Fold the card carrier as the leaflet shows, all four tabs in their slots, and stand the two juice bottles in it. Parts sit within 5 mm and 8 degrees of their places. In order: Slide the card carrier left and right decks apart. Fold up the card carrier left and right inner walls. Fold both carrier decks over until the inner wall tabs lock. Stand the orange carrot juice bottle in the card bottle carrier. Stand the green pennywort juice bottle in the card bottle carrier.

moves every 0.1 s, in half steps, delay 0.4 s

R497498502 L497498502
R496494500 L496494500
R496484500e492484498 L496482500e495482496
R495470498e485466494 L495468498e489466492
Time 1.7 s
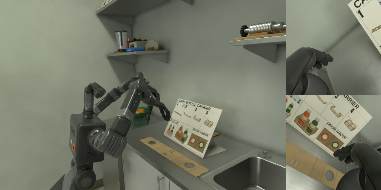C511 R514584505500600500588500547096t515488623i521606624m504606625r487607622l472604602e465582437 L514586629500600500412500452096t515512623i521394624m504394625r487393622l472396602e435575657

R493456499501500497500e480448493 L493454499501500497500e485450490
R493448499e478438494 L493448499e486444487
R496440500e476428497 L494440501e487440484
R498438501e479426500 L498438501e489440481
R498444501e483434498 L498444501e491444484
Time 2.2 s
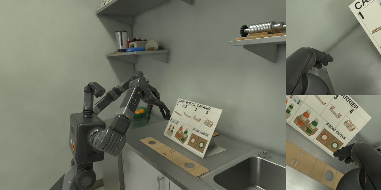C511 R514582505500600500588500547096t515488623i521606624m504606625r487607622l472604602e464579437 L514583629500600500412500452096t515512623i521394624m504394625r487393622l472396602e434572656

R499448503e486438496 L498450501e490446487
R498448501e487438498 L498450501e490444487
R498450501e487440498 L499452503e491448489
R497450504e490442499 L499452503e493448488
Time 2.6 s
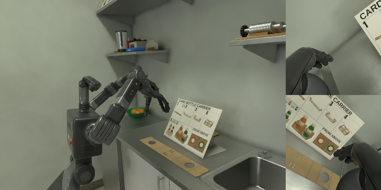C511 R513571504501600500588499547096t515488623i521606624m504606625r487607622l472604602e459566436 L513572629501600500412501452096t515512623i521394624m504394625r487393622l472396602e431561654

R499450503e491444500 L499452503e494450490
R499452503e493446499 L499454503e495452491
R499454503e493446499 L499454503e495452491
R499454503e495446498 L499454503e496452493
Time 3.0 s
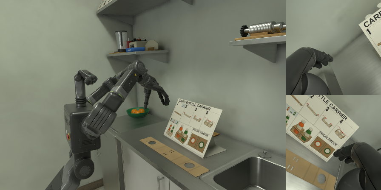C511 R513561504501600500588499548096t515488623i521606624m504606625r487607622l472604602e456554436 L514563628501600500412501453096t515512623i521394624m504394625r487393622l472396602e430550651

R499454503e495446498 L499454503e496450493
R499452503500500500500e496446500 L499454503e498450492
R499454503e496448500 L499456503e498452492
R499454503e498452501 L499458503e499454494
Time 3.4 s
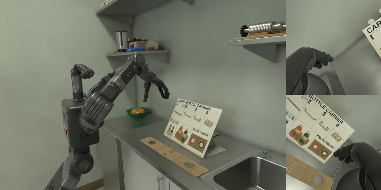C511 R513553505501600500588499548096t515488623i521606624m504606625r487607622l472604602e455543436 L514554629501600500412501452096t515512623i521394624m504394625r487393622l472396602e428541650

R499454503e497452499 L499458503498500501500e499454494
R499456503500500500500e499454498 L499458503e500454496
R499464503e501458497 L499464503e500456500
R499474503e503470496 L498474501e499468503
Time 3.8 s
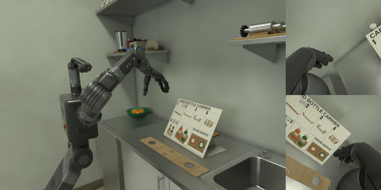C511 R514544505500600500588500548096t515488623i521606624m504606625r487607622l472604602e454533436 L514546629501600500412501452096t515512623i521394624m504394625r487393622l472396602e428532648

Le499482503
hold
hold
L497496502
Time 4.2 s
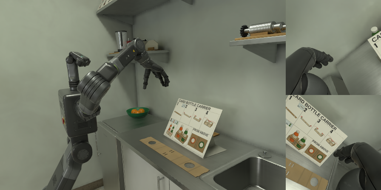C511 R514536505500600500588500548096t515488623i521606624m504606625r487607622l472604602e453524436 L514538629500600500412500452096t515512623i521394624m504394625r487393622l472396602e427523648

hold
hold
B498497500
B493488500
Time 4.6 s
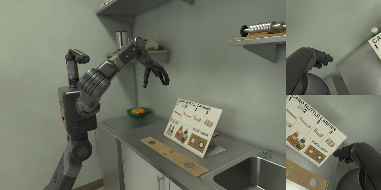C511 R514535505500600500588500548096t515488623i521606624m504606625r487607622l472604602e453522435 L515537629500600500412500452096t515512623i521394624m504394625r487393622l472396602e427521649

B487475500
B480462500
B476454500
B473450500
B474451500
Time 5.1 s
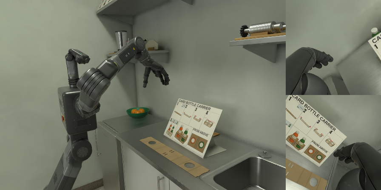C511 R514535505500600500588500548096t515488623i521606624m504606625r487607622l472604602e453522433 L514538628500600499412500452096t515512623i521394624m504394625r487393622l472396602e427521646

B477457501
B483467501
B490481500
hold
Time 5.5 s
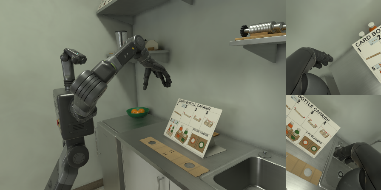C511 R514535486500600500588500548096t515488623i521606624m504606625r487607622l472604602e453523413 L514537610500600500412500452096t515512623i521394624m504394625r487393622l472396602e427521626

hold
hold
hold
hold
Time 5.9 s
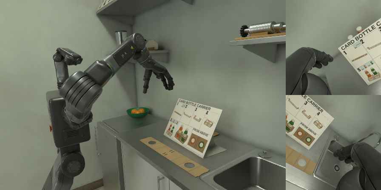C511 R514535466500600501588499548096t515488623i521606624m504606625r487607622l472604602e454521398 L514537590500600500412500452096t515512623i521394624m504394625r487393622l472396602e427521611

hold
hold
hold
L496500509500500500500
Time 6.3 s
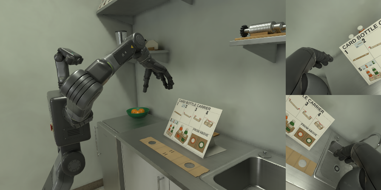C511 R514535469500600500588500548096t515488623i521606624m504606625r487607622l472604602e454522398 L514537593500600499412500452096t515512623i521394624m504394625r487393622l472396602e427521611

L497500506
hold
hold
Li499500500m500504500
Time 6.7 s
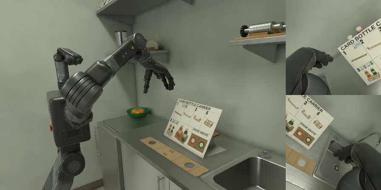C511 R514535467500600501588500548096t515488623i521606624m504606625r487607622l472604602e454522397 L515537591500600500412500452096t515512623i521394624m504394625r487393622l472396602e427521611

L497498502i498500500m500524497r500516501l500505502
Li496500500m501551480r500543492l502529507
Li495500500m502555456r502563465l506558491
Lm502535456r503549448l507559464
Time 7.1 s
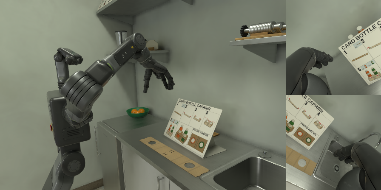C511 R514535467500600500588500548096t515488623i521606624m504606625r487607622l472604602e454522397 L515537591500600500412500452096t515512623i521394624m504394625r487393622l472396602e427521611

L498498501m501513472r502523457l505534455
Lr501504479l501508467
Lm500501495l500499486
Lr500500498
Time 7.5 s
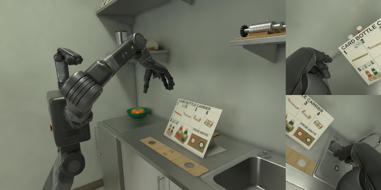C511 R514535467500600500588500548096t515488623i521606624m504606625r487607622l472604602e454522397 L514537591500600500412500452078t515512623i517394624m505443606r488437613l474426608e427521611

Ri499500500m500496500 Lm500500497r500499496l501500497
Ri497500500m500476497r500484501l500495502
Ri496500500m501449480r500456492l502471507 Lr500500498l500500499
Ri495500500m502444456r502437465l506442491
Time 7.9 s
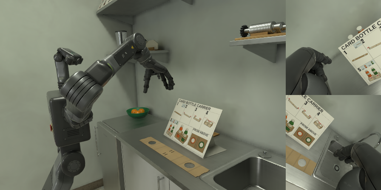C511 R514535467500600500588500548096t515488623i521606624m504606625r487607622l472604602e454522397 L515537591500600500412500452071t515512623i515396624m506456577r490460570l478461562e427521611

Rm502465456r503451448l507441464
Rm501487472r502477457l505466455
Rl501492467
Rm500499495l500501486
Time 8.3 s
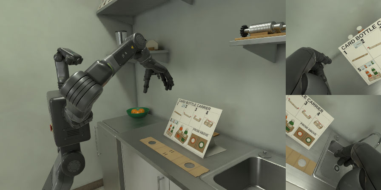C511 R514535467500600500588500548090t515488623i518606624m504580621r487588622l472596606e454522397 L515537591500600500412500452071t515512623i515396624m506456574r490460566l479461560e427521611

Rr500500498
Rr500501496l501500497
hold
Rr500500498l500500499
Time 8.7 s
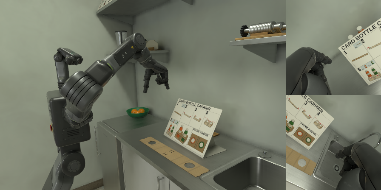C511 R514535467500600500588500548072t515488623i515605624m506544578r490539571l478539565e454522397 L515537591500600500412500452071t515512623i515396624m506456574r490460566l479461560e427521611

R498498501r500500499
R501502497501504502500
R504508491505508504500
R509514483508514507500
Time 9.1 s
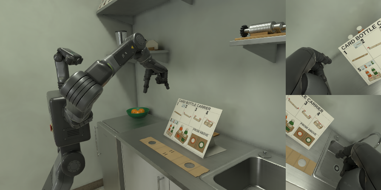C511 R514535467500600500588500548072t515488623i515605624m506544575r490540568l479539560e454522397 L515537591500600500412500452071t515512623i515396624m506456574r490460566l479461560e427521611

R512520477512518509500e502526487
R517528472513522511500e501530486
R521538468515526515500e503536485
R524546469517530518500e507544484
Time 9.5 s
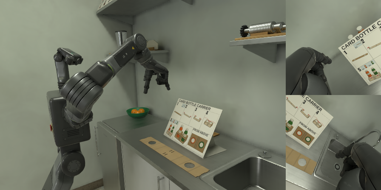C511 R515536466498600502589501545072t515488623i515605624m506544574r490540566l479539560e454522397 L515537591500600500412500452071t515512623i515396624m506456574r490460566l479461560e427521611

R525556468519534522500e510550485
R527564471518536524500
R529574475519538526500
R530582484518538529500e524560494
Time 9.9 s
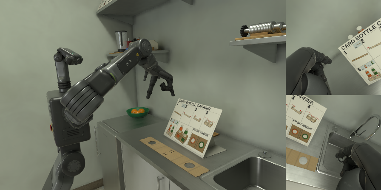C511 R518541462492599510594504533072t515488623i515605624m506544574r490540566l478539560e454528394 L515537591500600500412500452071t515512623i515396624m506456574r490460566l479461560e427521611

R528590493517538531500e531566499
R527596503516538532500e533568502
R525600516514538533500e539566508
R523602529509536534500e544562517
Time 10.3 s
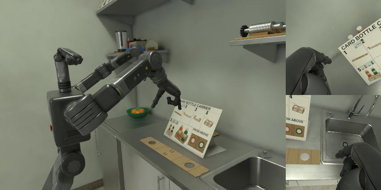C511 R524555456480594528598518509072t515488623i515605624m506544574r490540566l478539560e457538392 L515537591500600500412500452071t515512623i515396624m506456574r490460566l479461560e427521611

R521604541505534534500e550558525
R516604550500532532500e553554530 Le501500497
R514598558496530530500e557548537
R512592567492528527500e561540544
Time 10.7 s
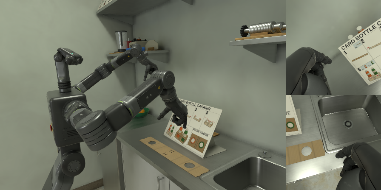C511 R529574457469584544591539488072t515488623i515605624m506544574r490540566l478539560e463551392 L515537591500600500412500452071t515512623i515396624m506456574r490460566l479461560e427521611

R506590572487526526500e561530548
R503578571483524519500e559520552
R501570568478524514500e559510557
R501562564475522509500e554506557
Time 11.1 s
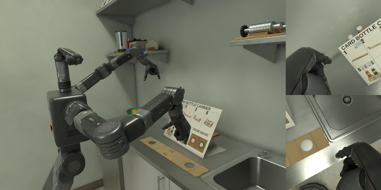C511 R532590465463578551579555473072t515488623i515605624m506544574r490540566l478539560e472561397 L515537591500600500412500452071t515512623i515396624m506456574r490460566l479461560e427521611

R501552556473520506500e550500557
R503544551472520499500e549488560
R504536541472518495500e542484555
R508528535472518490500e540476556
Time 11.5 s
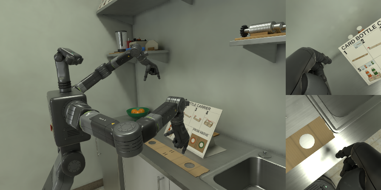C511 R534608480460578549563562453072t515488623i515605624m506544574r490540566l478539560e484566408 L515537592500600500412500452071t515512623i515396624m506456574r490460566l479461560e427521611

R508520527473516488500e533478551
R511512519474514487500e530476550
R512506514478512485500e523474542
R512504509480512484500e521474538
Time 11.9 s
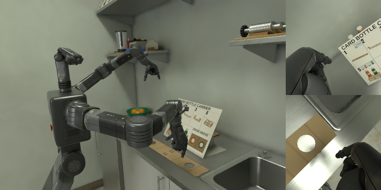C511 R535617489467586539556551435072t515488623i515605624m506544574r490540566l478539560e493564419 L515537592500600500412500452071t515512623i515396624m506456574r490460566l479461560e427521611

R511500508482510485500e514474533
R511496503485510485500e512478530
R508494502489508488500e509484520
R505494502491504491500
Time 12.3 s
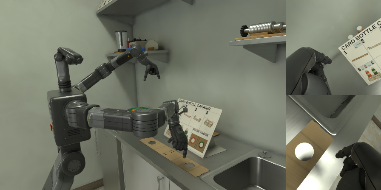C511 R538620492477594527553535423072t515488623i515605624m506544574r490540566l478539560e499560428 L515537591500600500412500452071t515512623i515396624m506456574r490460566l479461560e427521611

R503494501494502494500
hold
hold
hold
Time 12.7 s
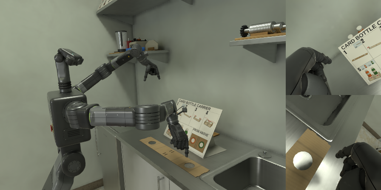C511 R541620492487597520551524418072t515488623i515605624m506544574r490540566l478539560e501556433 L515538592500600500412500452071t515512623i515396624m506456574r490460566l479461560e427522610

hold
hold
hold
R497494502
R495494503
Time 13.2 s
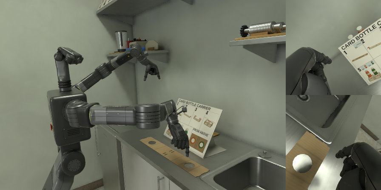C511 R542620492489598518551521417072t515488623i515605624m506544574r490540566l478539560e501555434 L515537591500600500412500452071t515512623i515396624m506456574r490460566l479461560e427521611

hold
hold
hold
hold
hold
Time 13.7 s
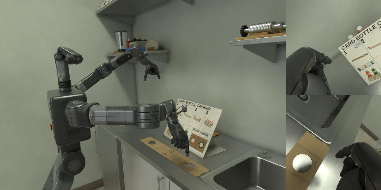C511 R541620492489598518551521417072t515488623i515605624m506544574r490540566l478539560e501555434 L515537591500600500412500452071t515512623i515396624m506456574r490460566l479461560e427521611

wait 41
R499500503t500505502i500490502 L495514496500490500500t500495501i500505501
R502504508497500499500t500510501i500484500 L495530491497478499500t500490501i500510501
R507510512496500497500t500511501i500484497 L494552485496466500500t500488501i500512500
R510510517t500511500i500488491e509500525 L496560484496460500500t500489499
R511512517496502497500t500510496i501489484e509500525 L495570482497458502500t500489494i500508491
R510510517t500511489i501489486e509498529 L494570481497458502500t500488487i500511484
R510510515t500512483i501490491e508504523 L493570479497456502500t501488484i501511484
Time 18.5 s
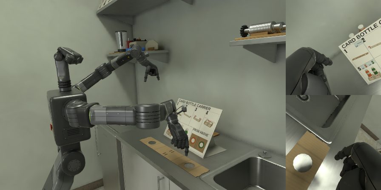C511 R542620492489598518551521417067t515490624i515600625m506544574r490540566l478539560e502555435 L515539591500600500414500449066t515510624i515400626m506456574r490460566l479461560e428521611

R509512516499500498500t501509486i501491498e507506521 L493574479496456500500t501490488i501510490
R510510515499500498500t501511492i501495500 L495570478496456500500t501488493i501510496
R509516516t500504499 L495578478494458501500t499498499i500501500r500500499
R508518514499500498500t500509498i501492497m500500498r500501498l500500498 L493578479495456503500t500489497i501509497m500500497r500500497l500500498e527522471
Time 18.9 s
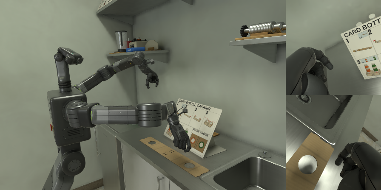C511 R544623495491598515551518416039t516507621i516578610m506544574r490540566l478539560e503555439 L514552587500600497432497427040t515492619i515417618m506456574r490460566l479461560e431525609

R507518512t500502499i500499500m500499500r500501500l501500500 L493578479497456502500t500498500i500502500m501500500r500499500l501500500e526520469
R506518510499500498500t501503499 L493580479497456502500m500500501r500500501e528526468
R506516510t501501500m500500501r500500501l500500501 L494582476496458500500t501501500l500500501e528528468
R503520510t501505498i501494498m500500499r500500499l500500499 L494584476494458501500t501496498i501506498m500500499r500500499l500500499e527528467
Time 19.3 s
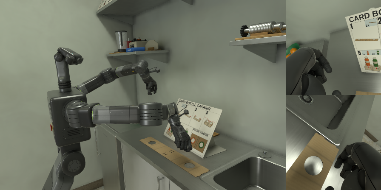C511 R547626498491599515551517416023t517519607i517571608m506544574r490540566l478539560e505556443 L514567583501600494455495411022t517479607i517428608m506456574r490460566l479461560e436530606

R502520508t500501500i500501500m500501500r500499500l500500501 L493586479496456500500t500499500i500499500m500501500r500499500l500500501e529534466
R501522506497500499500i500501500l501500500 L494590476496456500500i500499500m500501500r500499500l500500501e530552467
R503522505i499504501m500500501r500500501l500500501 L493596474497456502500m500500501r500500501l500500501e530568467
R501522506 L493598474495458503500e529572466
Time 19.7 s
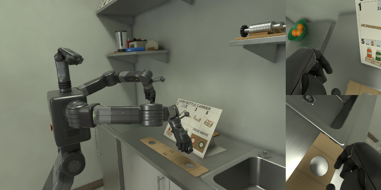C511 R548629500492599514551517416018t517523606i517569607m506543574r490541566l479539559e505558446 L513580579502600491479492403018t517476607i517431608m506456574r490460566l479461559e441534601

R500520504 L494604476494458501500e526574465
R499522503 L494610476496458500500e524580464
R499522503 L491614475496460500500e518594463
R497520504 L492612477498466501500e512592459
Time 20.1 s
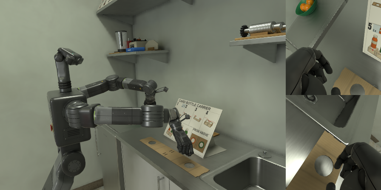C511 R549634501492599513551515415017t517525606i517569607m506544574r490540566l479539560e506560449 L513600573504599489511489401016t517475606i517431607m506457574r490459566l479461560e446543595

R497518504 L493604483498472501500
R497514502 L494586490497482499500
R498510501 L496568493497488499500
R498506501 L495548496
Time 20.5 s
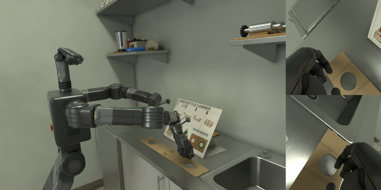C511 R550638502492599513551515415017t517524606i517570607m506543575r490540566l478539560e506563451 L512618569506599487535486407017t517475607i517431607m506457574r490460567l479461560e450558588

R498504501 L496536497
R497502499 L496518500
hold
hold
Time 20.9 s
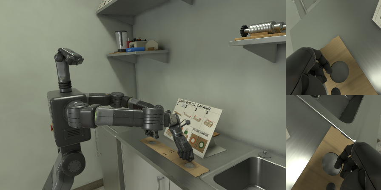C511 R550642502492599513551515415017t517524606i517570607m506543575r490540566l478539560e506564452 L512638566508599487550485415017t517475607i517431607m506457574r490460567l479461560e451570583

hold
hold
hold
L497496502e499508498
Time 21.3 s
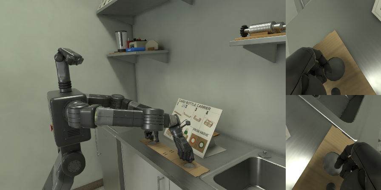C511 R550643502492599513551515415017t517524606i517570607m506543575r490540566l478539560e506565452 L512643565508599487551485415017t517475607i517431607m506457574r490460567l479461560e451573581

L495496503
L495496503500498500500
hold
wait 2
R497500502 L497500499
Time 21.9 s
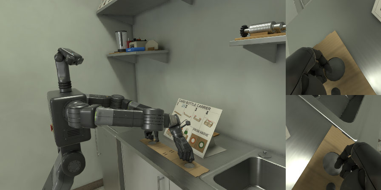C511 R550643502492599513551515415017t517524606i517570607m506543575r490540566l478539560e506565452 L512643566508599487551485415017t517475607i517431607m506457574r490460567l479461560e451574581

R497504502 L498504501
R497506502 L500510500499502498500
R498508501 L501512502
R498508501 L500510500
R498508501 L498508501
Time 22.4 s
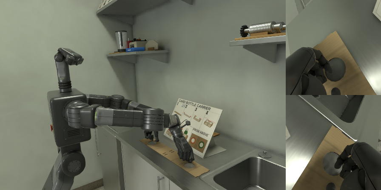C511 R550643502492599513551515415017t517524606i517570607m506543575r490540566l478539560e506565452 L511643566508599487552485416017t517475607i517431607m506457574r490460567l479461560e451574581

R498506501 L498508501
R498504501 L497506502
R498504501 L497504502
R497504499 L496504500
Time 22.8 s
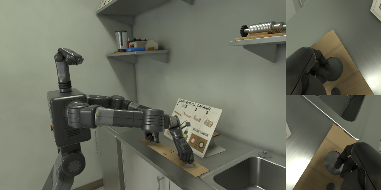C511 R550645502492599513551515415017t517524606i517570607m506543575r490540566l478539560e506566452 L512645566508599486551484415017t517475607i517431607m506457574r490460567l479461560e451575581

R496504500 L497504499
R496504500 L497504499
R497504502 L497504499
R498504501 L497506502
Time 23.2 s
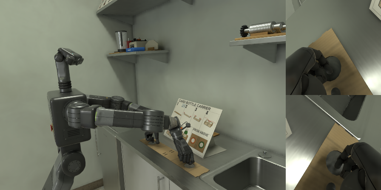C511 R550647502492599513551515415017t517524606i517570607m506543575r490540566l478539560e506567453 L512647566508599486551484415017t517475607i517431607m506457574r490460567l479461560e451576580

R498504501 L497504502
R498496501 L497496502
Li500499501
hold
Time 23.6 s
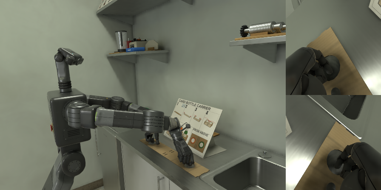C511 R550648502492599513551515415017t517524606i517570607m506543575r490540566l478539560e506568453 L512648566508599486551484415017t517475607i517431607m506457574r490460567l479461560e451577579

hold
hold
hold
hold
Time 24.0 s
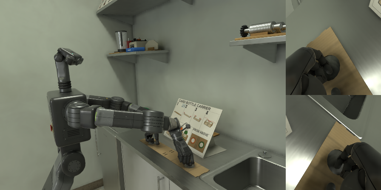C511 R550648502492599513551515415017t517524606i517570607m506543575r490540566l478539560e506568453 L512648566508599487551484415017t517475607i517431607m506457574r490460567l479461560e451577579

L496500500
L497504502
L497506502e501514490
L497496499e502500495
L497496499
hold
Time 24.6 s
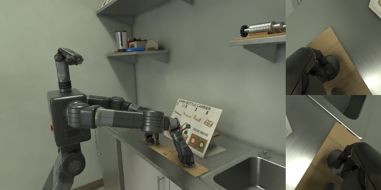C511 R550648502492599513551515415017t517524606i517570607m506543575r490540566l478539560e506568453 L512648566508599486551484415017t517475607i517430608m506457574r490460567l479461560e451577579

hold
hold
hold
R493498508499500498500 L502500495503500501500
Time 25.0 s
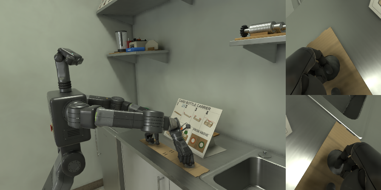C511 R550648502492599513551515415017t517524606i517570607m506543575r490540566l478539560e506568453 L512648566508599487551484415017t517475607i517430608m506457574r490460567l479461560e451577579

R490500515 L505500488504500503500
R486500519 L506500483501500502500e505512456
R486498517503500501500 L504500486497500499500e501514477
R486498519 L496500500i499501500
R484500525 L488500516
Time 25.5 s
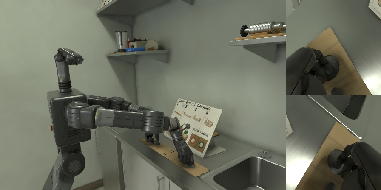C511 R550648503492599513551515415017t517524606i517570607m506543575r490540566l478539560e506568453 L513648565508599488551485415017t517475607i517430608m506457574r490460567l479461560e451577579

R476500539i500498500 L477500533
R468500550i500497500 L471500546
R462500560i501496500 L465500556
R460500563i501495500 L462500560
